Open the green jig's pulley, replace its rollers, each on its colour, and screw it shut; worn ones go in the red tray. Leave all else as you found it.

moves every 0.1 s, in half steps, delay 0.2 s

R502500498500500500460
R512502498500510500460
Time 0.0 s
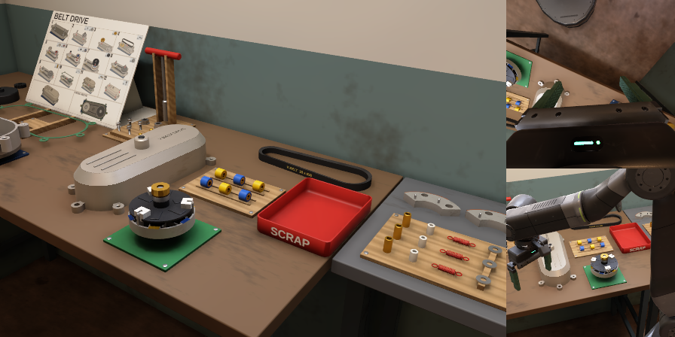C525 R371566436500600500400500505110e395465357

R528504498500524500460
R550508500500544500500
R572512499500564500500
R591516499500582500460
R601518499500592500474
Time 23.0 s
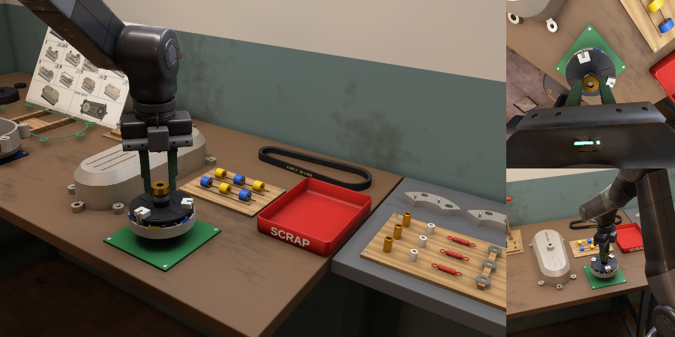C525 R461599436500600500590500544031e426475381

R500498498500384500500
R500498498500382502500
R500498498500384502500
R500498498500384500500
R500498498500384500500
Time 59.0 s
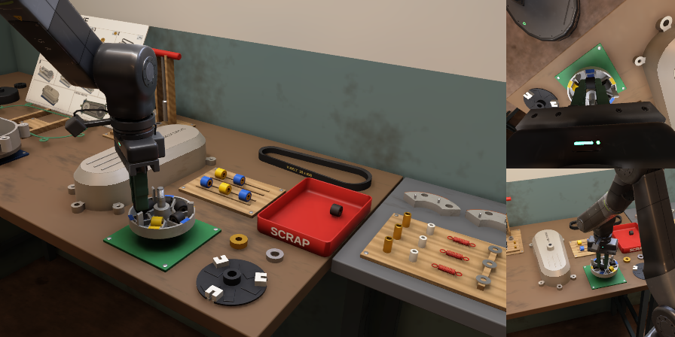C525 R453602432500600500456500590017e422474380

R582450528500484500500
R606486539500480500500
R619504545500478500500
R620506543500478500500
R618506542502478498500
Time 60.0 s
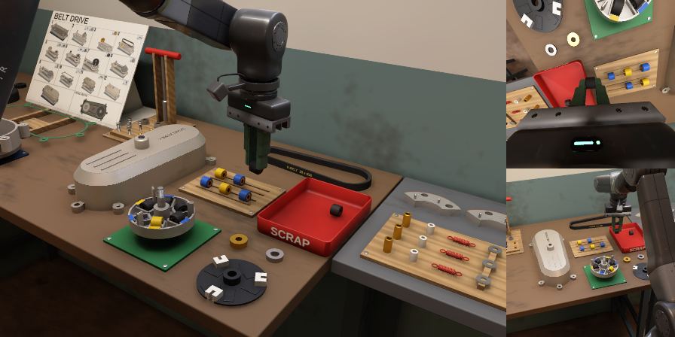C525 R512595454500600499426500567017e451493394

R597548536502482498500
R576576529502486498500
R544586517502492498500
R515578506502496498500
R500554500
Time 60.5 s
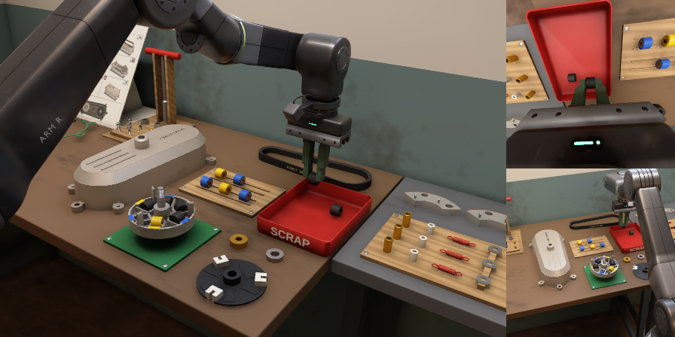C525 R533610461499600500418500557017e468516405

R498532498500500500513
R498514498
hold
R498498500
hold
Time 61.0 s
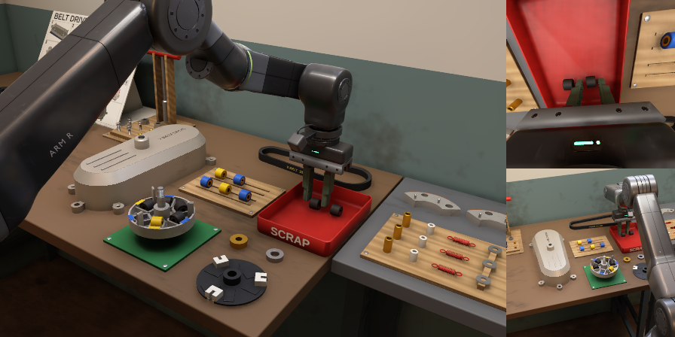C525 R533619461500600500418500557030e469521407

hold
hold
hold
hold
hold
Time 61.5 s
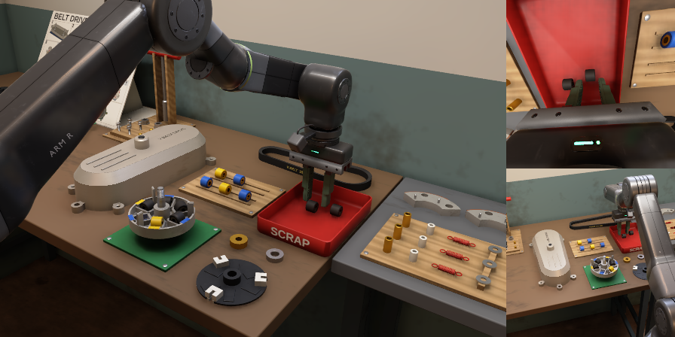C525 R533619462500600500418500557030e469521407

hold
R498472498500500500506
R492444499
R464428503
R432434507
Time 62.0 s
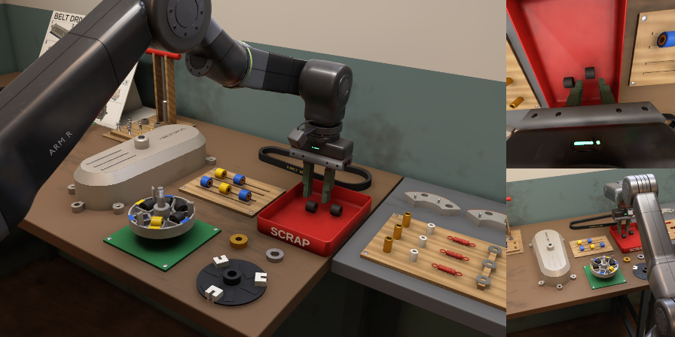C525 R532611462500600500418500557030e468518406

R403456512
R387484516
R381502517
R391512514
R428526507
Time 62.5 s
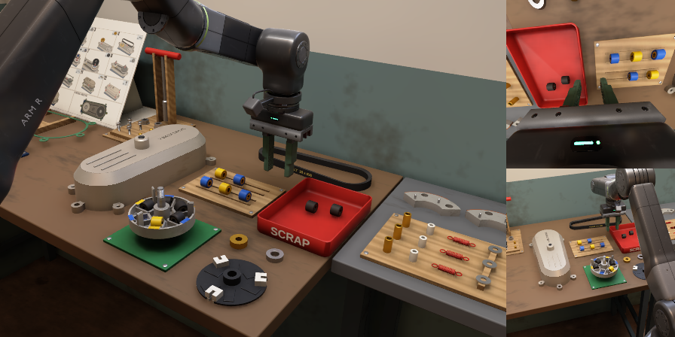C525 R507605466500600500418500557036e453503404

R468538502
R490528499
hold
hold
R500498498
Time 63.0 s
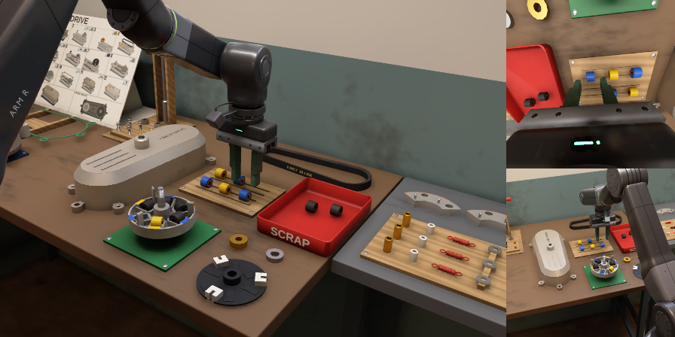C525 R497611467500600500418500557036e448502406

R500502498
R498514498
R498524498
R498530498
R500528498
R500516498
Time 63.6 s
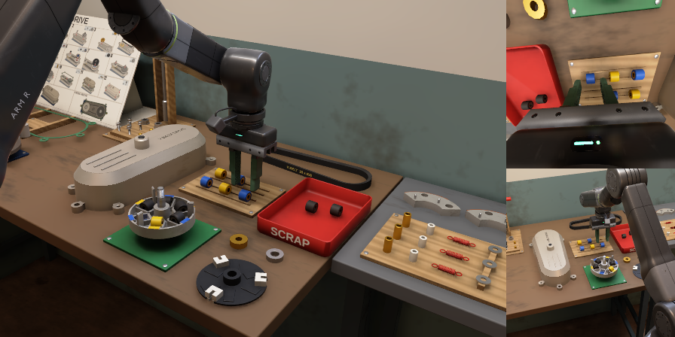C525 R497615467500600500418500557036e449505408

R498504498
R498498498502498498500
R498498498502498498464
R498498498500500500500
R498498498
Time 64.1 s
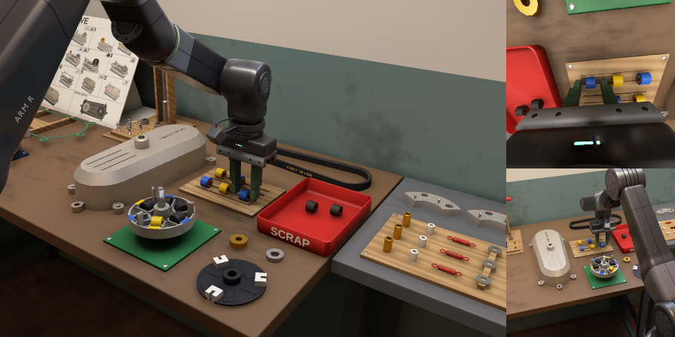C525 R498619467500600500417500556036e449506408

hold
hold
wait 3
R498474498
R498448498
R495418495
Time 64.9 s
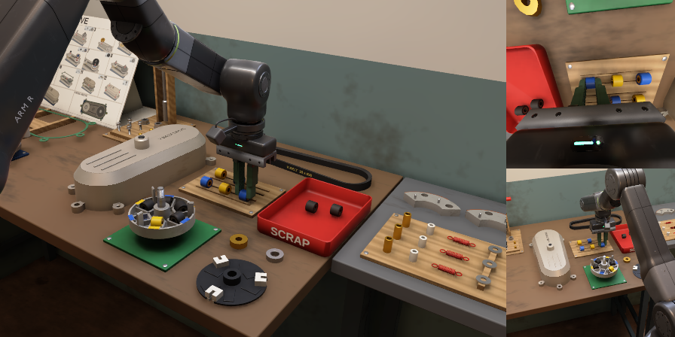C525 R498618467500600500417500556017e449505408

R487402490500504500500
R466404474500512500500
R444420457500518500500
R424448441500524500500
R415476432498528500500
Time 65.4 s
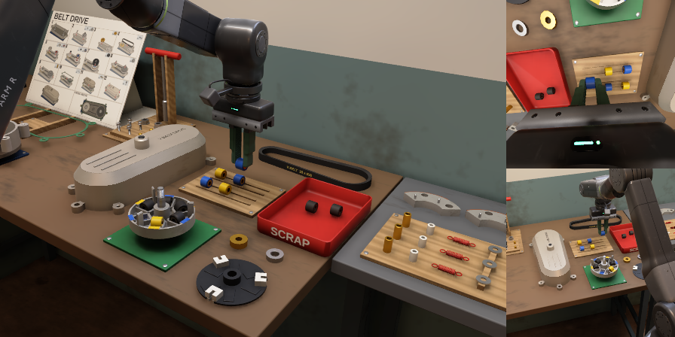C525 R493596463500600500421500561017e442490397

R410494429498530500500
R408498429500530500500
R408498427500530500500
R412502428500530502500
R421524435500526502500
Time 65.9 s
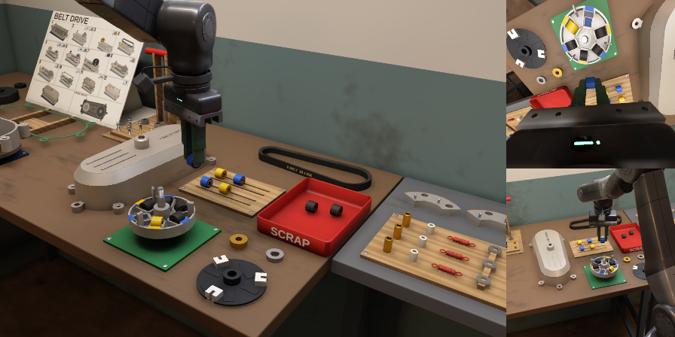C525 R469591445501600500440500580017e427475381

R433548446498522500500
R458558469498514500500
R484554488
R498540496
R500526498
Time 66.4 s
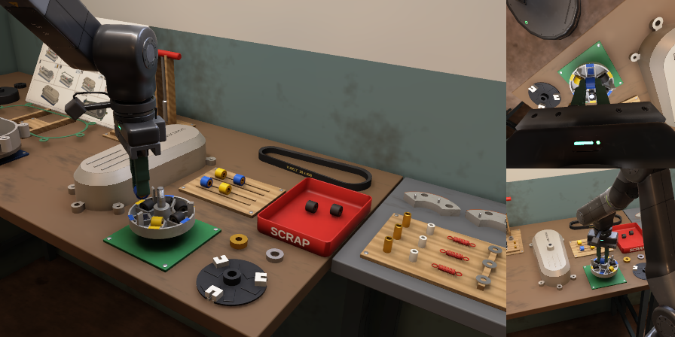C525 R453601432500600500457501590017e422474380

R500518498
R500516498
R500516498
R500514498
R500510498
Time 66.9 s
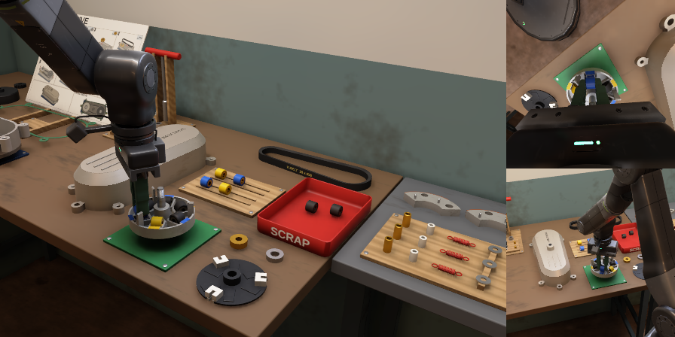C525 R453609432500600500456500590017e424476384

hold
hold
hold
R500498498500500500510
R500498498500500500506
hold
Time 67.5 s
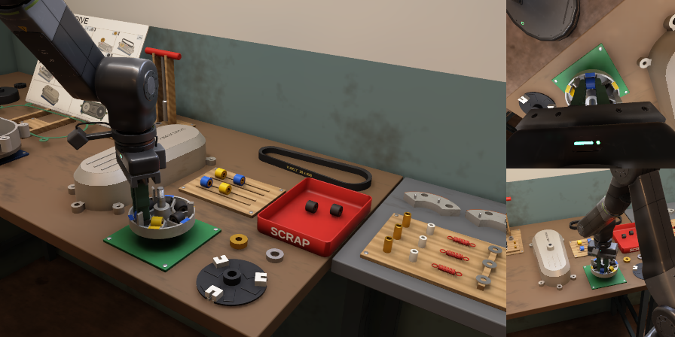C525 R453610432500600500456500590017e424477385

R499500494500500500500
R499486494
R500462498
R500446502500512500500
R499448508500534500500
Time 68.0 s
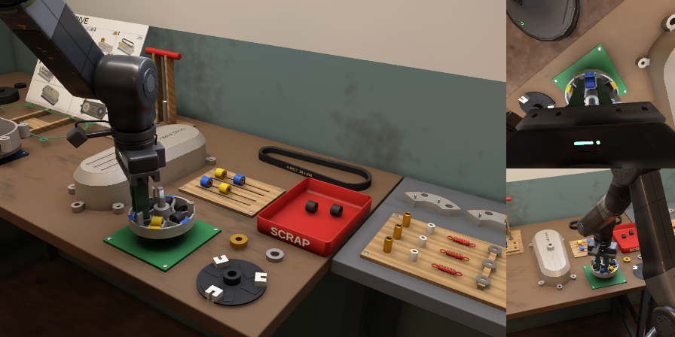C525 R453607432500600500457500590022e423475383

R500462516500556500500
R501478520500572500500
R501490522500582500500
R499498520500584500500
R499506520500578500500
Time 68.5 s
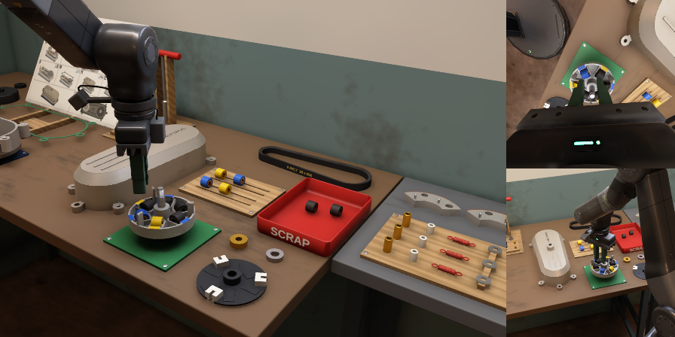C525 R453598436500600500510500600023e422473379

R500516516500566500500
R499524510500544500500
R498528502
R500530500502504500500
R502528500
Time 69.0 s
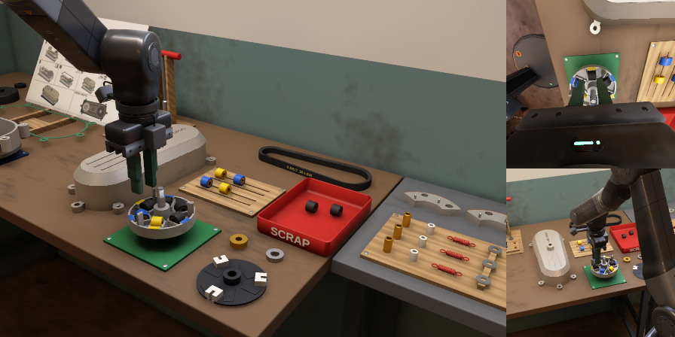C525 R453604440500600500556500583023e423477385

R502524500
R500522500
R498516498500500500477
hold
hold
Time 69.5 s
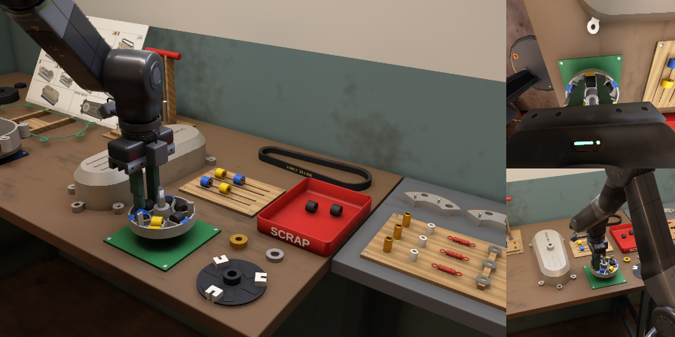C525 R453610441500600500556500583023e424480390

hold
hold
hold
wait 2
R500488498
R500474498
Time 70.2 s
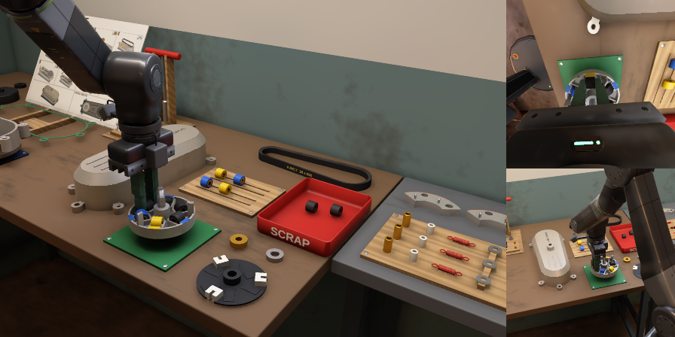C525 R453610441500600500556500583017e424480390

R500460498
R502450498500498498500
R522434499500488498500
R547426502500474500500
R583450504500454502500
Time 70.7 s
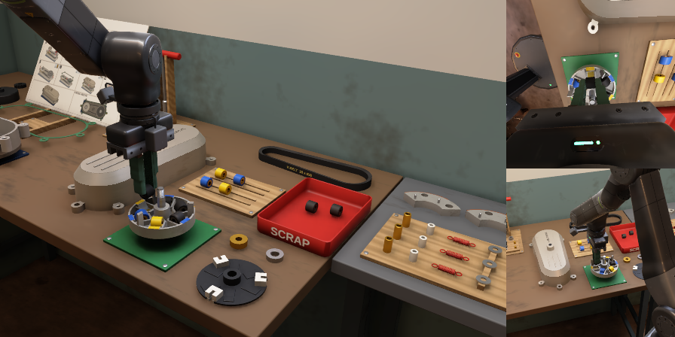C525 R455598441501600500553499585017e423475382

R610484506500440500500
R624504509500434500500
R624506508500432498500
R624506507500430498500
R622506505500430498500
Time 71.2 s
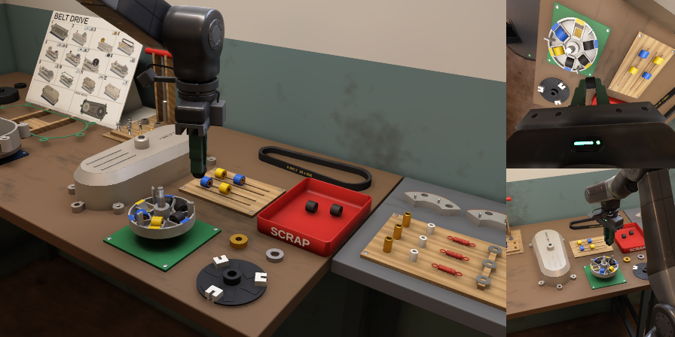C525 R484593443500600500502500600017e437480385

R622506505500432500500
R622506505500432500500
R622512507502432498500
R616522508502434498500
R597550506500444498500
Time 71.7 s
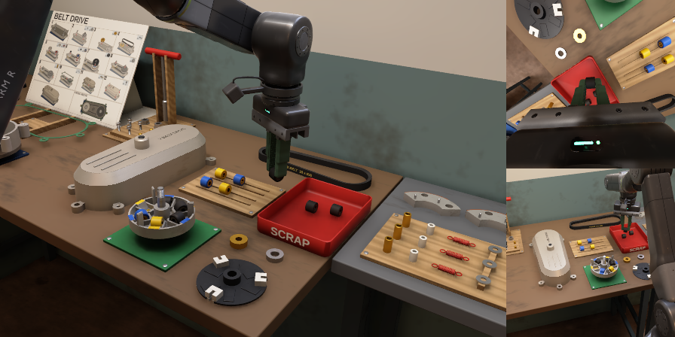C525 R518596445499600500441500581017e456493391

R575576505500456498500
R542584501502474500500
R516576498502490500500
R502554498
R498532500500498498513
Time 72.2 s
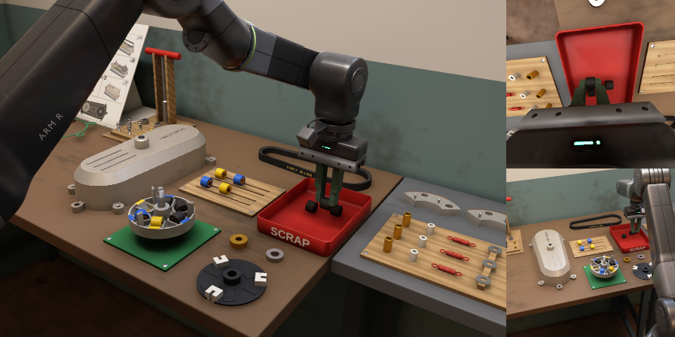C525 R536616446499600500418500557017e470510398

R496514501
hold
hold
hold
hold
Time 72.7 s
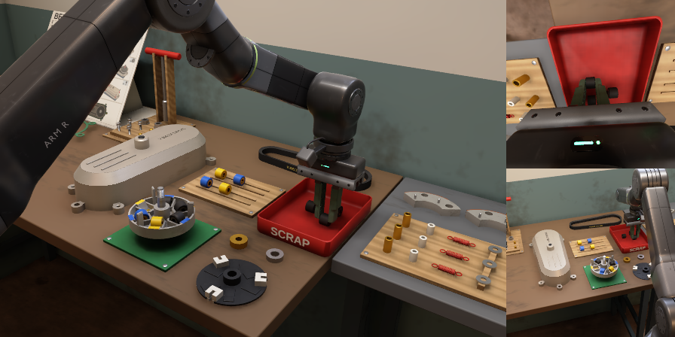C525 R536619446500600500417500556029e471513399

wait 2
R498474498500500500506
R494450499
R477432511
R453430524
R426452540
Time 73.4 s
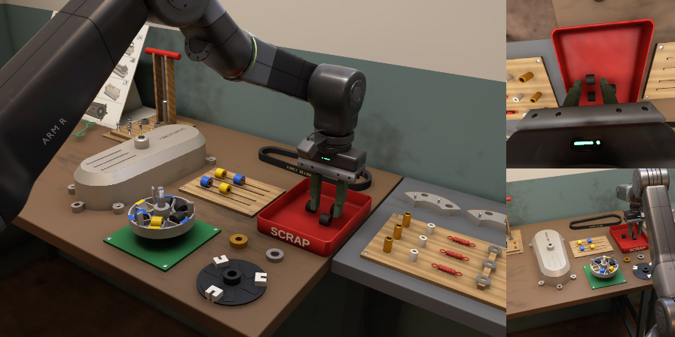C525 R535612446500600500417500556036e468508397

R408482550
R400498555
R400498555
R400498555
R402498555
